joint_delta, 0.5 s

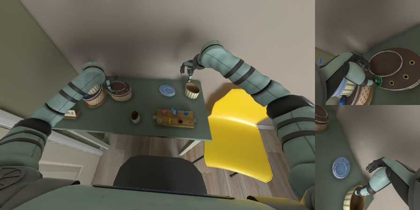R joints 65 44 -46 94 78 -85 55, 580 -116 173, 1 0 -100, 90 43 1, 60, tips 13 3 105, 18 75 105, 3 76 105. L joints 37 51 -26 102 61 -106 97, 543 327 99, -1 -1 -100, -88 -48 1, 30, tips 13 -18 105, 20 -61 105, 5 -62 105. Torso joints 256. Base. Head 4 51. Camera 122 3 569, 55 5 -84, 7 -100 -1

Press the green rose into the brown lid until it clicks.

R500503501506501497504501t501500500i500500500m500500500 L495502500512494494508504t500503501i500500500m500499500 B500500500
